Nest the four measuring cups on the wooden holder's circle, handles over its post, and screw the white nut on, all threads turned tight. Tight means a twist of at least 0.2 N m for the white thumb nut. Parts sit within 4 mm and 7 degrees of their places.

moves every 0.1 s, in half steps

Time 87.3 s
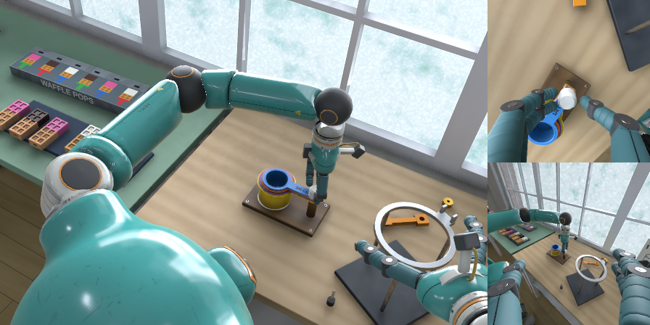C545 R566644358491538592598488515126t500425646i512574647m488574647e596689282 L552723448500600500508500400033t500525646i512476646m488475647e481672469

L503500501497390499500
L503500501500392500500
L501500502500392500500
L501500502500392500500
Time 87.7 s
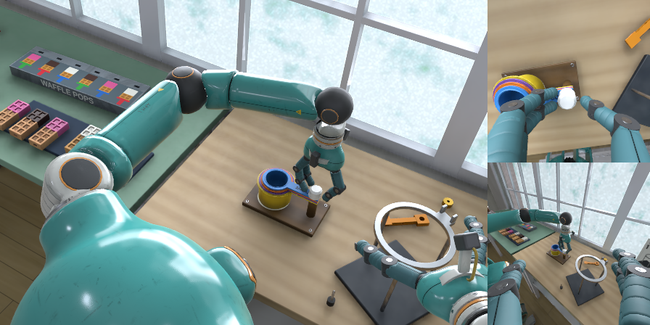C545 R566644358491538592598488515126t500425646i512574647m488574647e596689282 L553723448500600500579500439034t500526645i512476646m488475647e481672469

L501500502498392501500
L501500502498392501500
L499500503500392500500
L499500503500392500500
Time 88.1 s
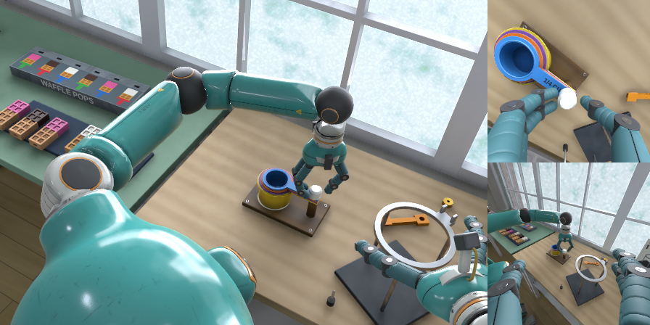C545 R566644358491538592598488515126t500425646i512574647m488574647e596689282 L553723449500600500599500516034t500526645i512476646m488475647e481672469

L499500503498390501500
L498500501498390501500e500510500
L498500501500392500500
L498502501500392500500
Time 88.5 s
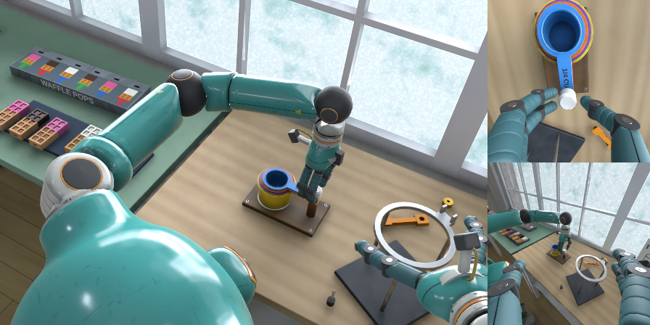C545 R566644358491538592598488515126t500425646i512574647m488574647e596689282 L553723449500600500555500584034t500526645i512476646m488475647e481674469

L498500501498392501500
L496500500498392501500
L497500499500398500500
L498500501500436500500
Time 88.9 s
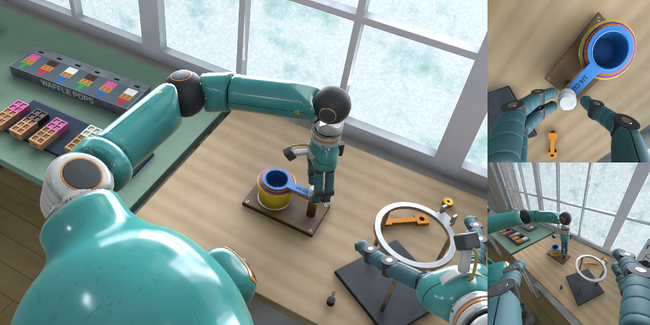C545 R566644358491538592598488515126t500425646i512574647m488574647e596689282 L552723449500600500482500598034t500526645i512476646m488475647e480674469

L500500500
hold
hold
L500500500500502500500t500492500i500508500m500509500
L500500500500506500500t500488500i500512500m500512500
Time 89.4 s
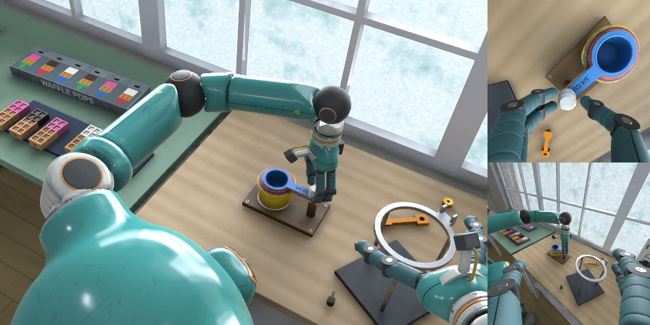C545 R566644358491538592598488515126t500425646i512574647m488574647e596689282 L552723449500600500479500598032t500525645i512477647m488476647e480675469

L503500501500520500500t500488500m500512500
L503500501500538500500t500498499i500501499m500502499
L501500502500572500500t500494496i500504497m500505497
L503502501502602499500t500489494i500508496m500509495
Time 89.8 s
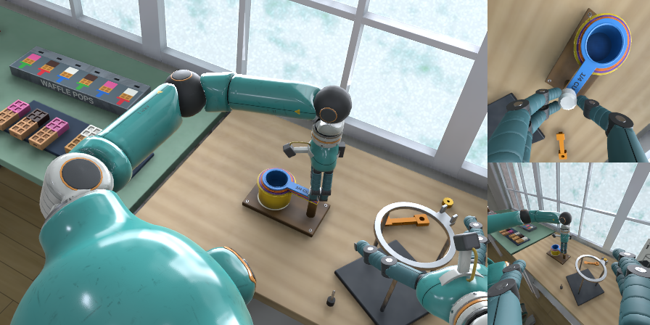C545 R566644358491538592598488515126t500425646i512574647m488574647e596689282 L552723449500600500511500599022t500520646i512481647m488481647e481674469

L503500501502614499500t500488495
L502498499502618499500t500487495i500511497m500512496
L503498498502618499500
L503498498502618499500
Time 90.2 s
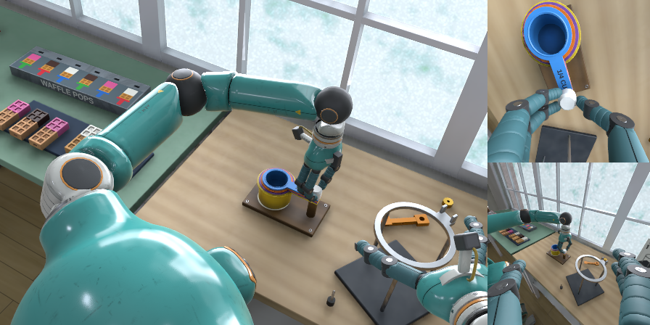C545 R566644358491538592598488515126t500425646i512574647m488574647e596689282 L553723449500600500583500555020t500519645i512482646m488481646e481673469

L503498498500618500500
L501498497500618500500
L501498497502618499500
L501498497502618499500
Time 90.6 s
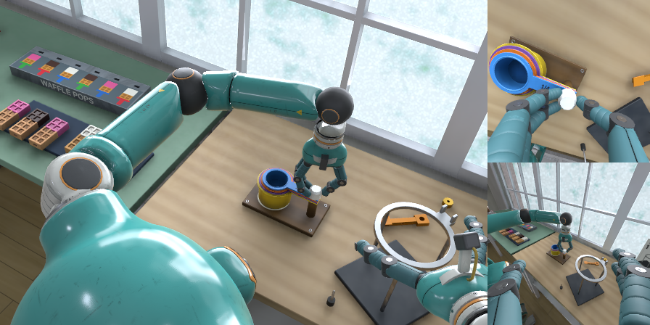C545 R566644358491538592598488515126t500425646i512574647m488574647e596689282 L553723449500600500595500470020t500519645i512482646m488481646e481673469

L500498496500618500500
L498500497500618500500
L498500497499618498500
L500500500500484500500
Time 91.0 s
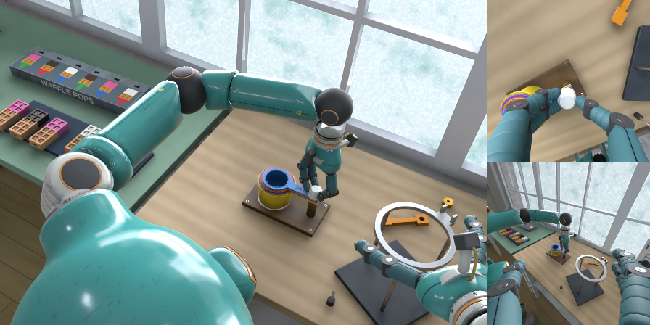C545 R566644358491538592598488515126t500425646i512574647m488574647e596689282 L552723448500600500537500407020t500518645i512481647m488483646e481672469

L504500502i500513495m500508497
hold
hold
hold
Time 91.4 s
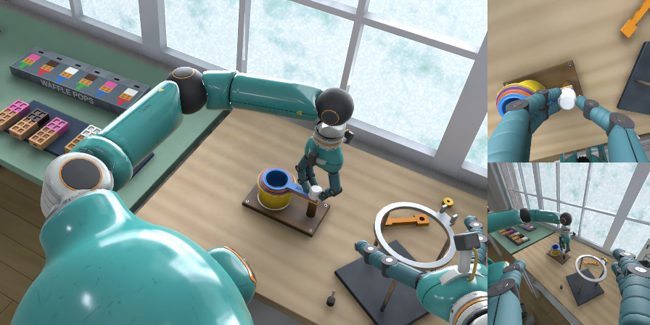C545 R566644358491538592598488515126t500425646i512574647m488574647e596689282 L553723448499600500561501421020t500518645i512482646m488482646e481672469

L500500500500522500500
L500500500500544500500t500481492i500516494m500516495
L500500500500552500500t500476489i500520492m500519493
L500500500500548500500t500478490i500519492m500517494
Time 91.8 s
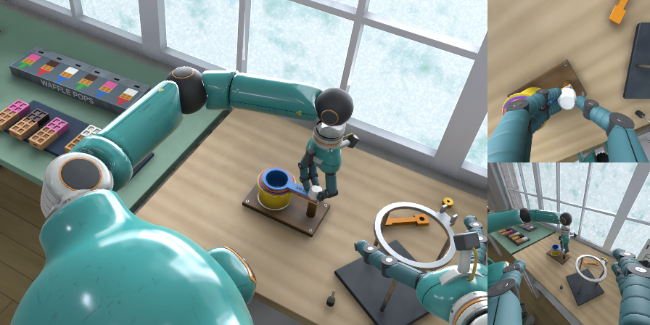C545 R566644358491538592598488515126t500425646i512574647m488574647e596689282 L552723448499600500539500408019t500518645i512482646m488483646e481672469

L500500500500530500500t500476488i500521491m500518493
L502500499500512500500
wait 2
Lt500488495i500511496m500509497
Lt500500501i500501500m500501500
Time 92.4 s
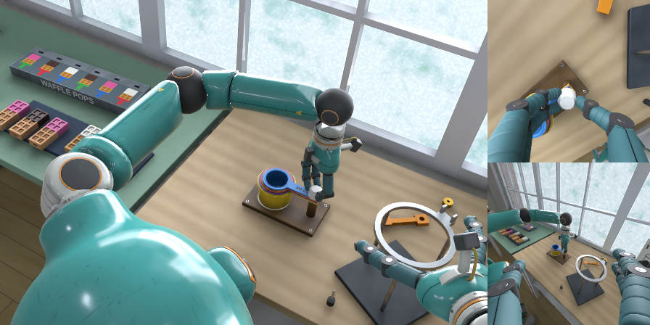C545 R566644358491538592598488515126t500425646i512574647m488574647e596689282 L552723448499600500527501404019t500518645i512481646m488483646e481672469

L500498500500504500500t500502500i500499500m500499500
Lt500503500i500498500m500497500
L502498499t500503499i500497499m500496499
L502496499t500508500i500492500m500491500
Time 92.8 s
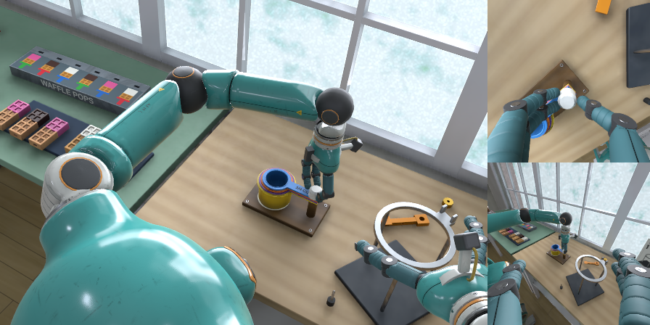C545 R566644358491538592598488515126t500425646i512574647m488574647e596689282 L553723448499600500525501403026t500522645i512478646m488479646e481672469

Lt500516501i500484500m500481500
L500496500t500521501i500480501m500476500
L500484500i500484500m500483500
L498470501501500497500
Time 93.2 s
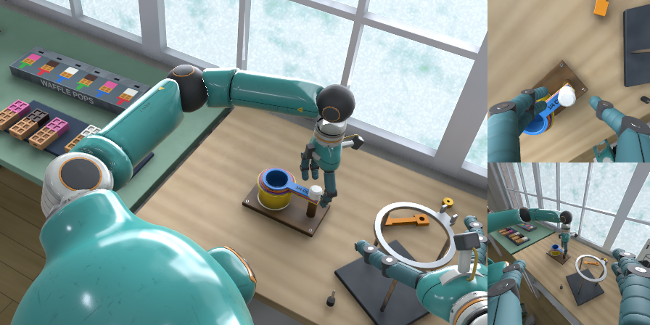C545 R566644358491538592598488515126t500425646i512574647m488574647e596689282 L553720448499600500525501403066t500542646i512460647m488458647e482671469

L493460500506504487500m500498500
L484452493512512477500
L468436486515522470500
L451428481518528468500
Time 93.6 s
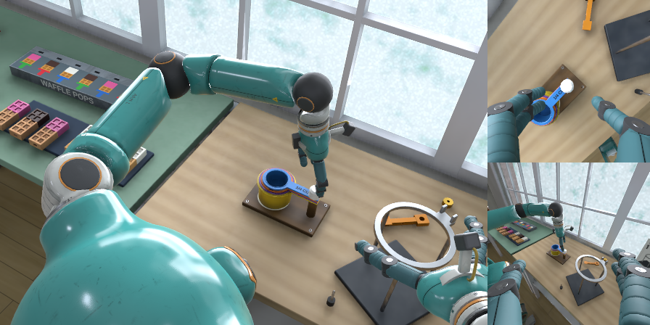C545 R566644358491538592598488515126t500425646i512574647m488574647e596689282 L548707446519598508514506401070t500544646i512457647m488457647e473666473

L444430477520530474500
L446438476518530480500
L455450480516524484500
L465464484512518488500
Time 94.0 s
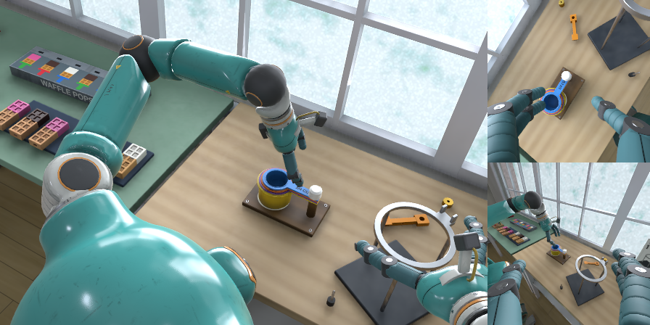C545 R566644358491538592598488515126t500425646i512574647m488574647e596689282 L538695442536592516496518402070t500544646i512457647m488457647e460659477

L480482491507510496500
L495496499
hold
hold
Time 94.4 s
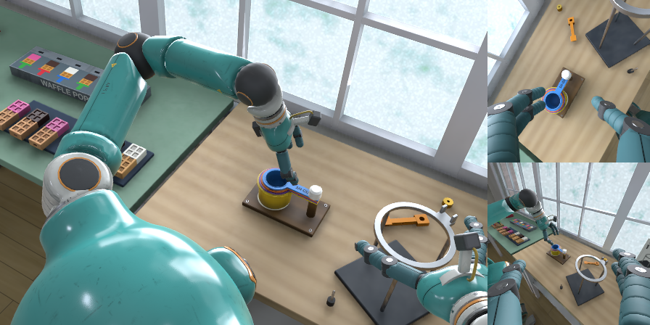C545 R566644358491538592598488515126t500425646i512574647m488574647e596689282 L536693441537591516493520402070t500544646i512457647m488457647e457658477

hold
hold
hold
L500500500
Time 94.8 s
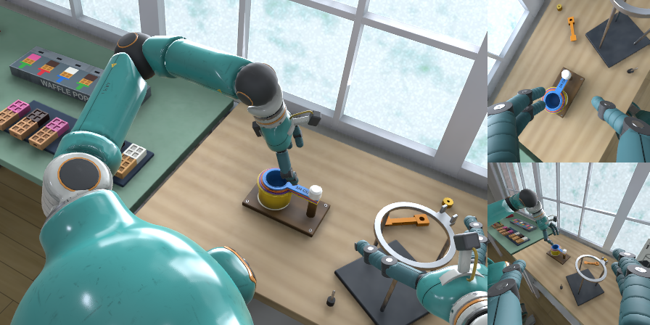C545 R566644358491538592598488515126t500425646i512574647m488574647e596689282 L536693441537591516493520402070t500544646i512457647m488457647e458658477

hold
hold
hold
hold
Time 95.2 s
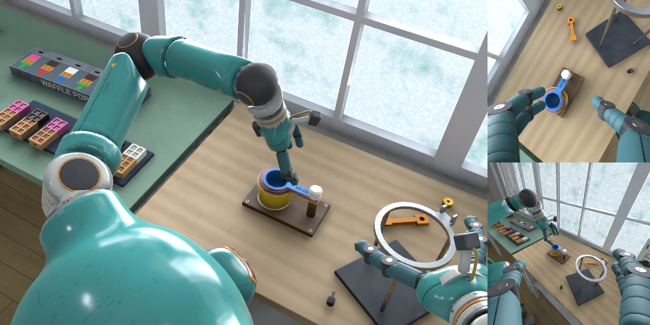C545 R566644358491538592598488515126t500425646i512574647m488574647e596689282 L536693441537591516493520402070t500544646i512457647m488457647e458658477

done
